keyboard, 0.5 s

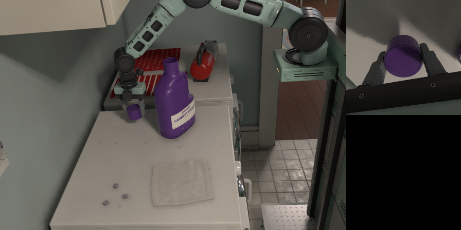R -227 723 1141, 0 100 0, 98 0 -20, 56. Camera 779, -6 55 83, 99 11 0

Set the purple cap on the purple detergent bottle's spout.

> d52 r90 w54 q23 x10
